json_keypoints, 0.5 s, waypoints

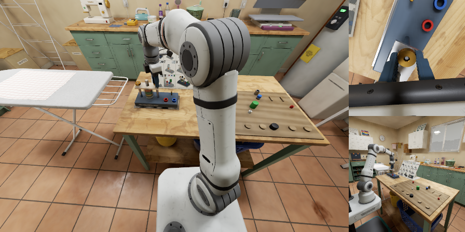R 550 223 147, 1 0 -100, -91 -40 -1, 29. Base. Camera 0 147 527, 63 -3 -77, -5 -100 0
{"arm": {"points": [549.0, 223.5, 267.0, 572.4, 232.8, 147.2, 527.8, 213.0, 146.9]}, "base": [0.0, 0.0, 0.000]}

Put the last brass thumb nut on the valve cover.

{"arm": {"points": [547.9, 221.3, 265.2, 556.8, 213.9, 145.3, 541.2, 227.2, 145.1]}, "base": [0.2, 0.0, -0.001]}
